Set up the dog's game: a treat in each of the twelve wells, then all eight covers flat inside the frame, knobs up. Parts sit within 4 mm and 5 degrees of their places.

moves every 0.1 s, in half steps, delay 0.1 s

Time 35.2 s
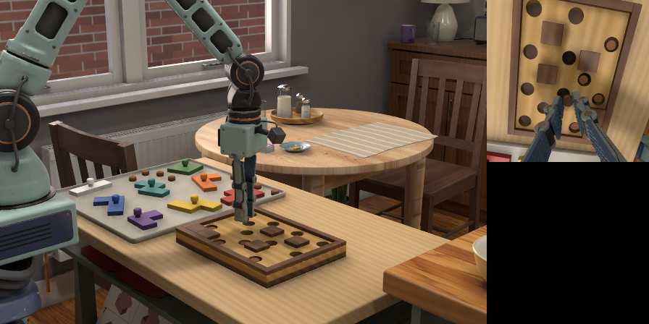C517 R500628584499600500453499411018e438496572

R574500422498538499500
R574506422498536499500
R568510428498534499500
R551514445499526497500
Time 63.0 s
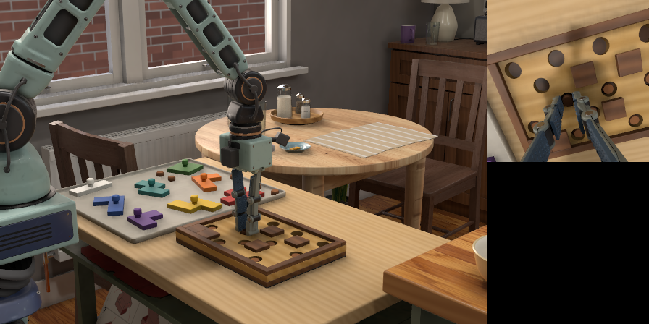C517 R498636588500600499564500423024e446499567

hold
R500498500
R498486503
R495474511
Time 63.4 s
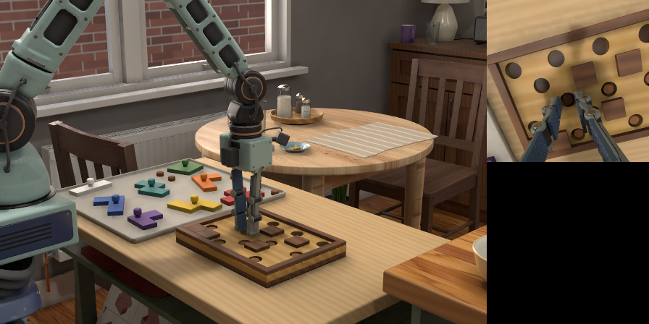C517 R499636588500600499564500423025e445499567

R485470533
R471474557
R459484578
R454494590500500500504
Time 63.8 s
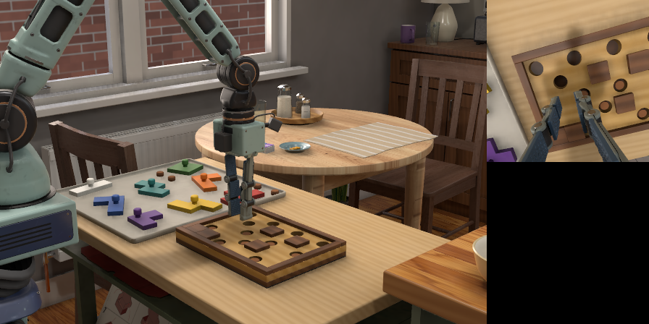C517 R494630597500600499564499423025e441497569

R454500592
R455500595
R454500592
R454502592502500501500
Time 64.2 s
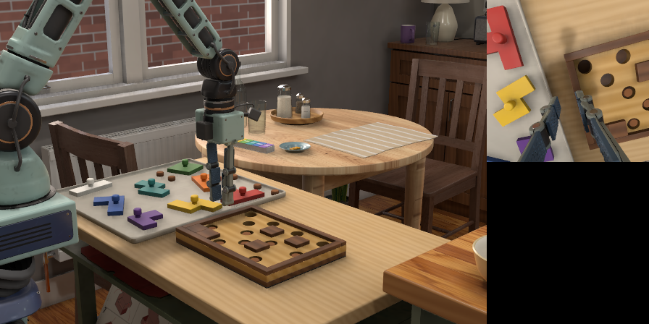C517 R484629618500600499564499423029e436497578

R453502591
R454500592
R453500594
R454500592
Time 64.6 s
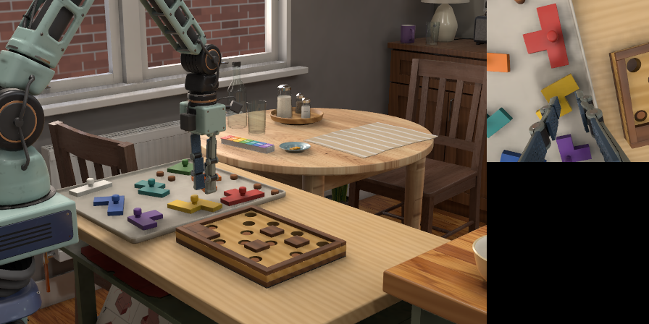C517 R474630638500600499564500423029e434499588

R454500592
R453500594
R452502593
R453502594
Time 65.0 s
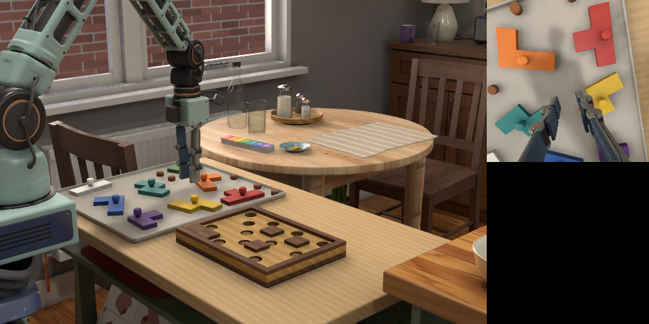C517 R463630658500600499564500423029e431503598

R454500592
R453500594
R454502592
R454504592
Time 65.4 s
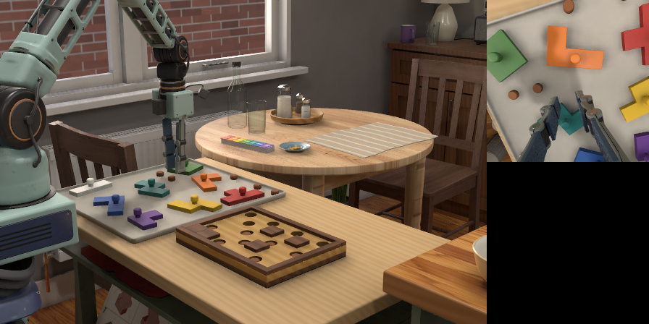C517 R454630676499600499564500423029e427510610

R454514590
R457526585
R468528565
R479524541
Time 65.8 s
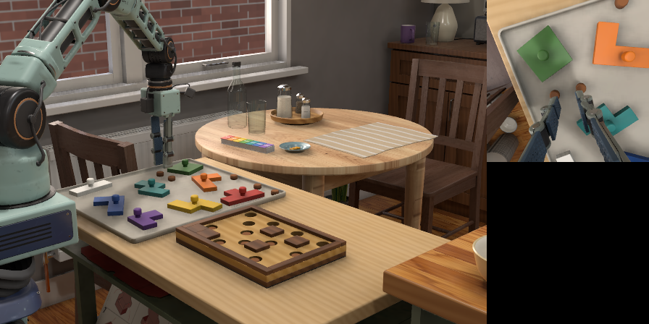C517 R443634697499600499564499423029e423521622

R490512518
hold
hold
hold
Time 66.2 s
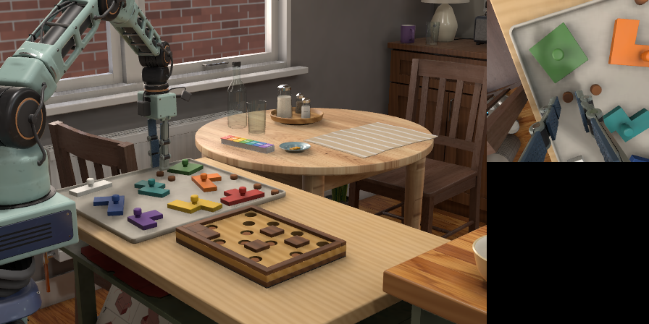C517 R441636701499600499564500423029e422526626

hold
hold
R502508501
R502518501
R500520500
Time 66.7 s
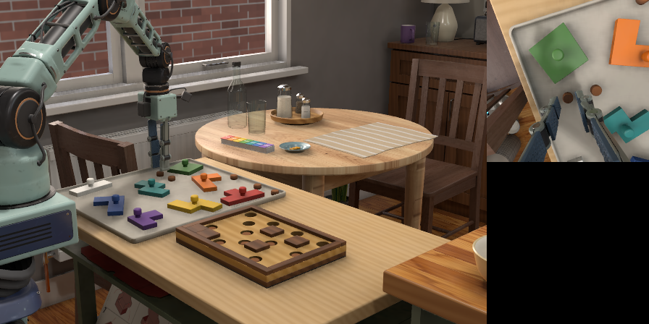C517 R442637701499600500564500423029e422526626

R500516500
R500512500
R500508500500502500486
hold
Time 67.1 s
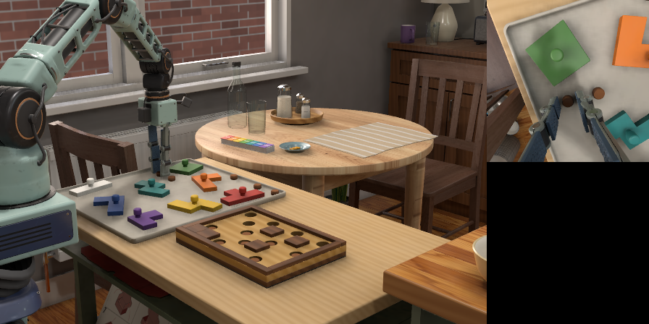C517 R442640701499600499564500423029e422528627

hold
hold
R501498498
R509486487
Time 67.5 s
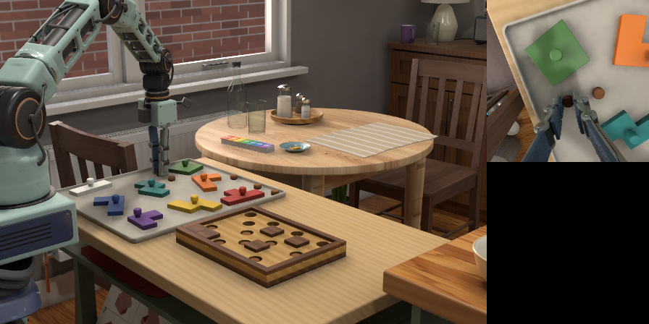C517 R442640701499600499564500423018e422528627

R520472467500500500495
R533454440e520444453
R545444419
R554456406
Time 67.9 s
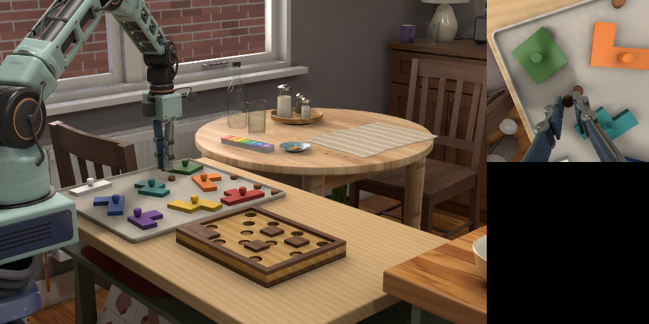C517 R447633692500600500564500423018e424521621

R555476404
R555492404
R555498404
R555500404
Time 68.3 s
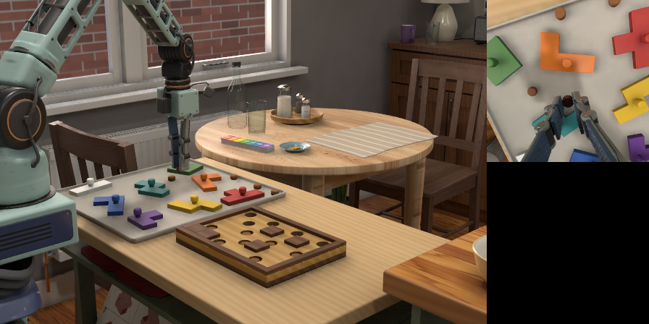C517 R459628671499600500564500423018e429508607

R555498404
R556498403
R555500404
R554502406498498499500
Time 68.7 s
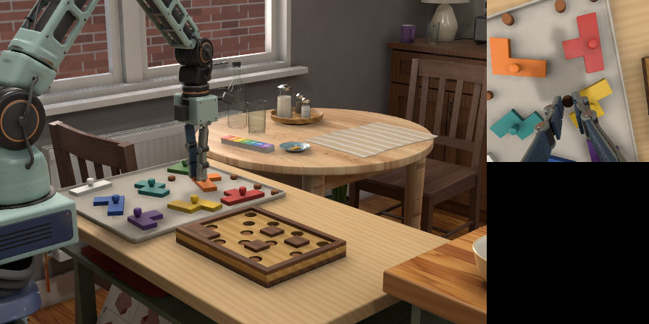C517 R471628650499600500564500423018e433502595

R555500404
R555498404
R554500406
R555500404
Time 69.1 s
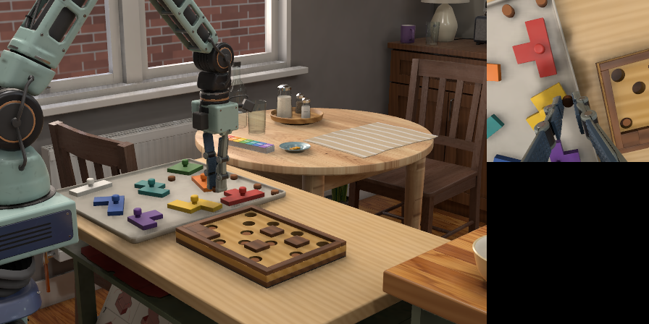C517 R483628629500600500564500423018e436499585

R555500404
R553504408
R549510413
R538514434
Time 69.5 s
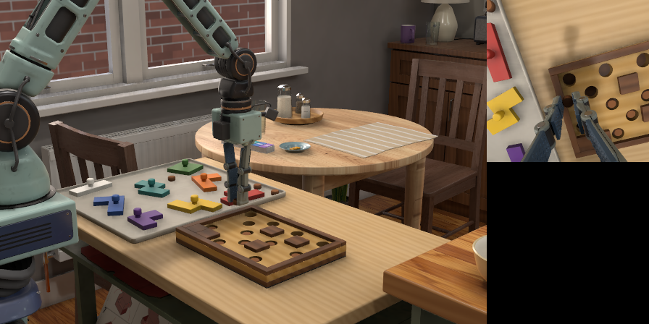C517 R495629608500600500564500423018e440498576

R524514461500500500500
R511510483
R503504495
hold
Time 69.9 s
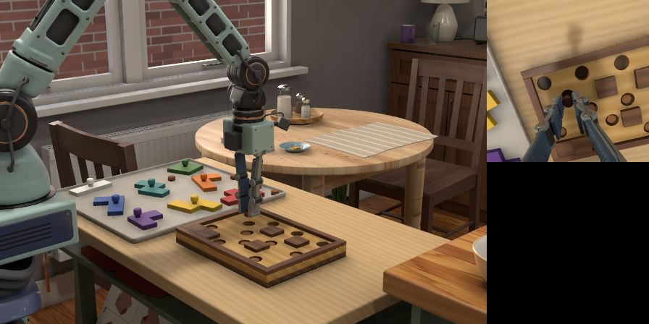C517 R500631601500600500564500423018e444500572

hold
R500510500
R500520500
R499524502
R501518503
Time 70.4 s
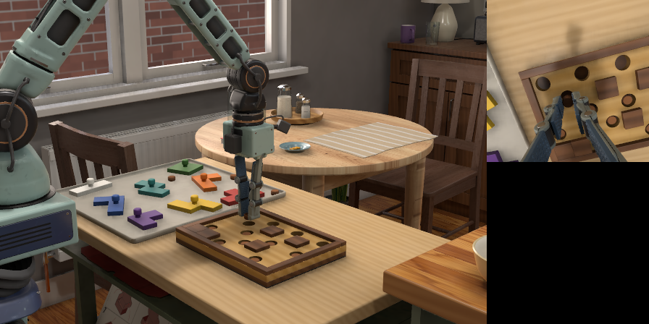C517 R500634601500600500564500423018e445501572

R500510500
R500504500500500500510
R500502500500500500507
hold
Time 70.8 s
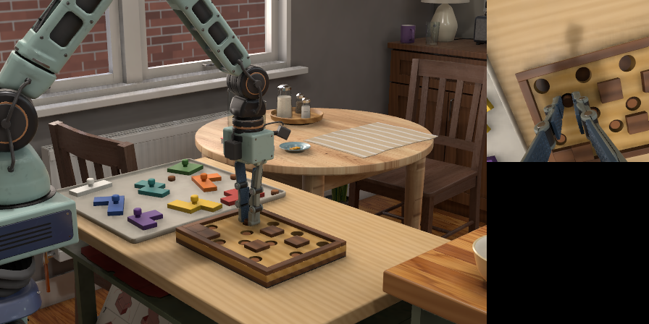C517 R500636601500600500564500423019e447502573

hold
R499498502
R493488514
R481476531
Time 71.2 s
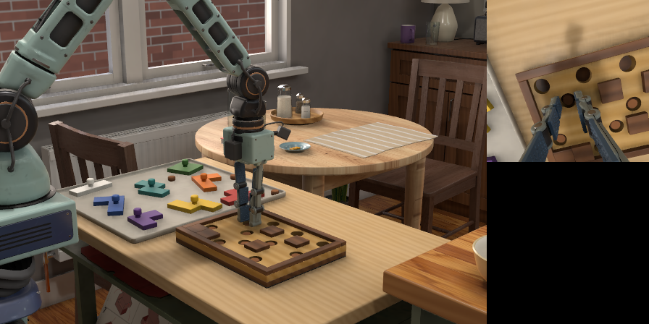C517 R500636601500600500564500423025e447502573

R467474560
R457482582500500500504
R450492592
R449498593
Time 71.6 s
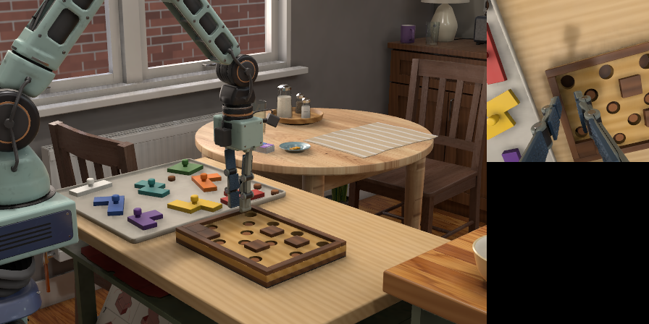C517 R493631613500600500564500423026e442500578

R448500595
R447500597
R448500595
R448500595
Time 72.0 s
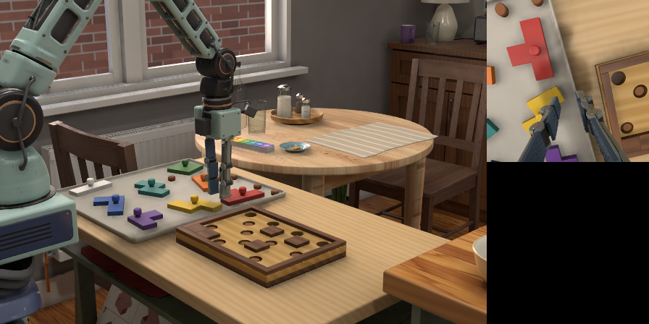C517 R482631634500600499564500423029e437501588

R448502598e487520544
R448500598e489522545
R448500595
R448500595
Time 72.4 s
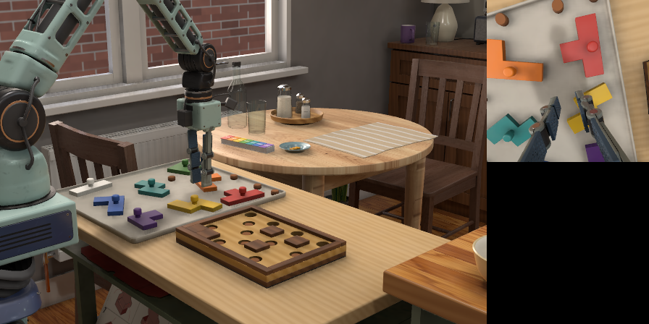C517 R470631655500600499564500423029e434505598

R447500597
R448502595
R450510592
R452518588
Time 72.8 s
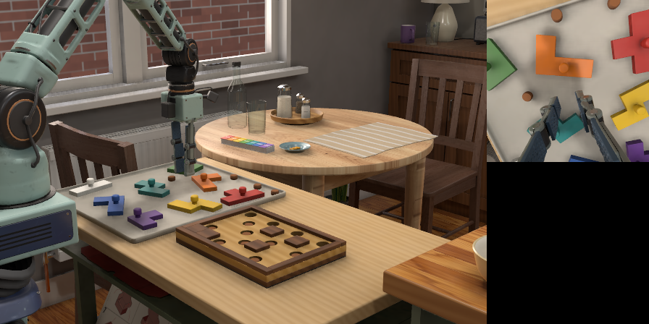C517 R459631675500600499564500423029e430511610

R464522567
R476520542
R490510518
hold
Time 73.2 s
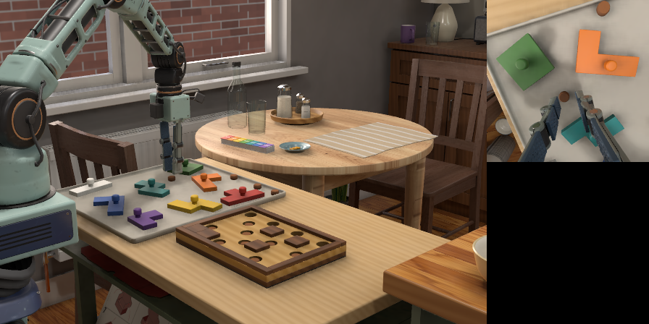C517 R450635690499600499564499423029e427520619

R500500500
hold
R500502500500502500500
R500508500
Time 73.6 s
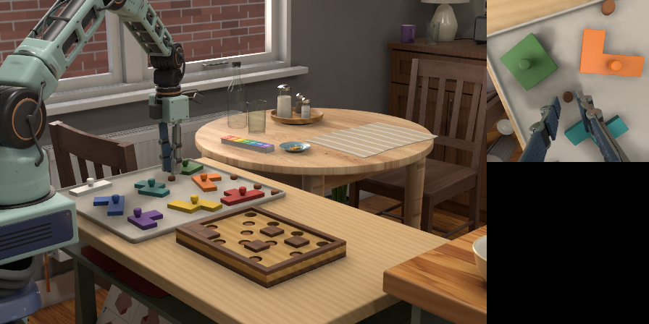C517 R450636691500600500564500423029e426520620

R500516500
R500520500
R500518500
R500512500
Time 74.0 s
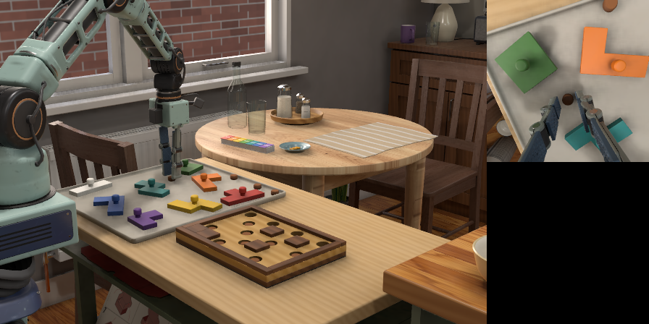C517 R450639691499600500564500423029e427522621

R500506500500500500486
hold
hold
hold
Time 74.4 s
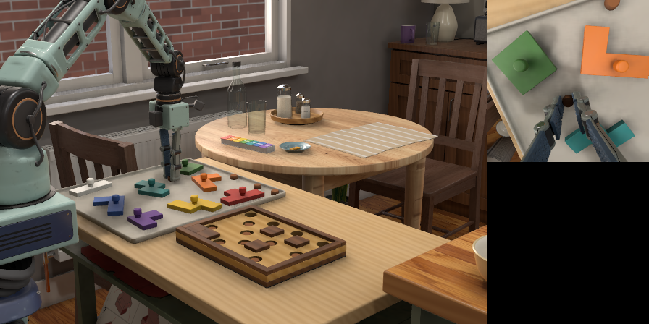C517 R450640691500600500564500423019e427523621

R501498498
R509488487500500500495
R520472470
R539454446
R554444428
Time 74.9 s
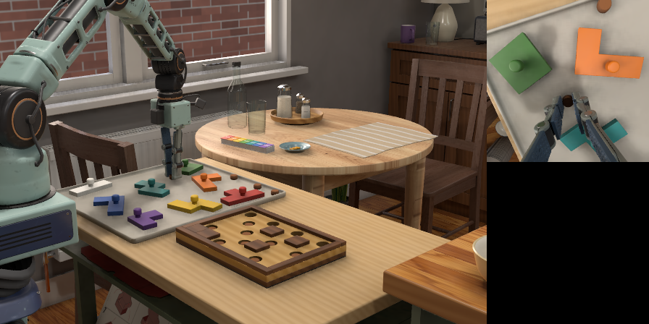C517 R452637688500600500564500423018e427520618

R562456416
R561476413
R561492413
R561496413
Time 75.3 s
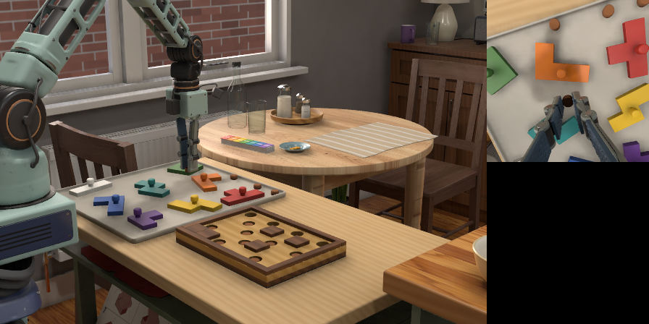C517 R465629671500600500564501423018e431509606

R563500414
R564500413
R563500414
R561500413
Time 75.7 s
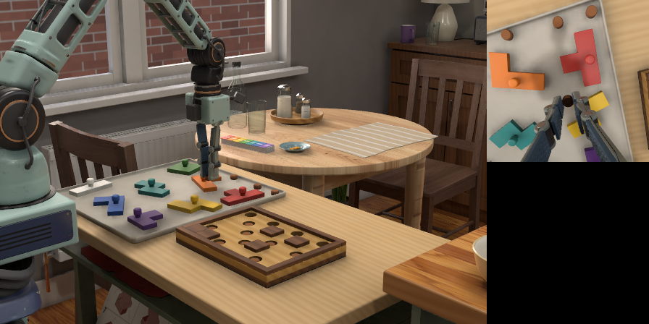C517 R478628652500600500564500423018e436505596

R561500413
R561500413
R560500415
R562500416
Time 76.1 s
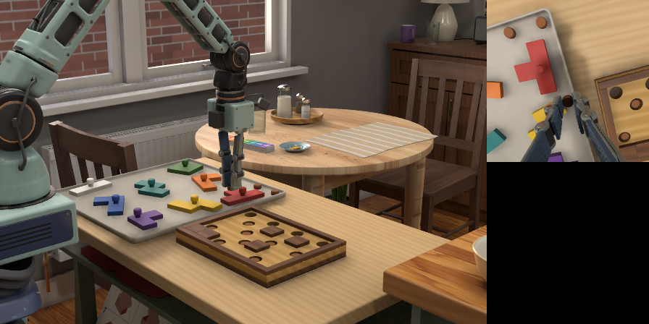C517 R492628633499600500564500423018e441503587

R563500414
R563500414
R561500413
R561500413498498499500
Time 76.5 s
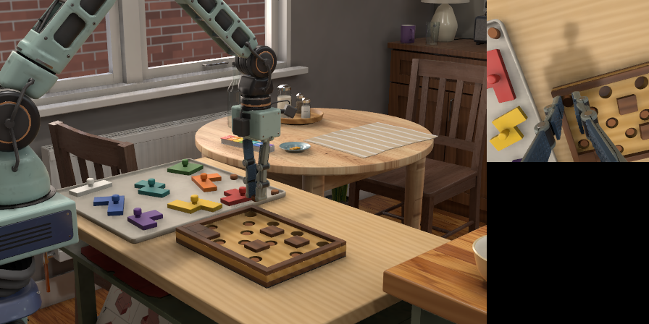C517 R506628614500600500564500423018e447504578

R564500413
R561500413
R560500415e531518454
R563500414e533522452
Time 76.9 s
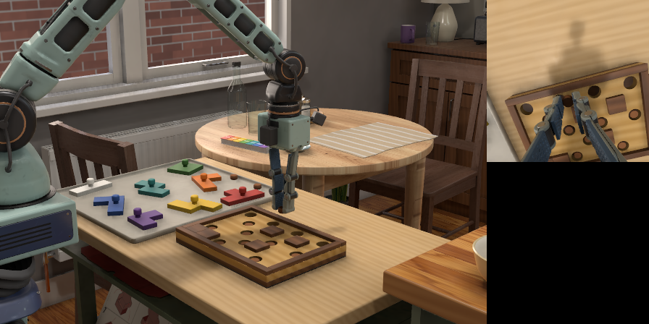C517 R519628595500600500564500423018e453506570

R562506416e532526459
R555510422e530526467
R542514441e526524476
R526514465e517518485
